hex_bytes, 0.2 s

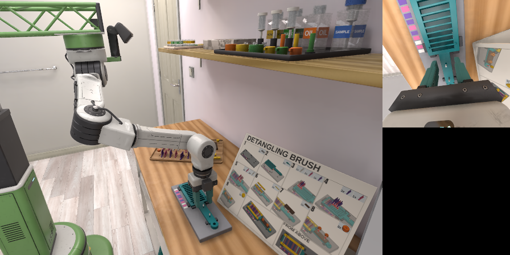R 22 564 640, 0 100 0, 92 0 40, 40. Base. Camera 620, -1 38 92, 100 4 0

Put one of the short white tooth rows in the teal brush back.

96788170C7FA7FD782925800800800
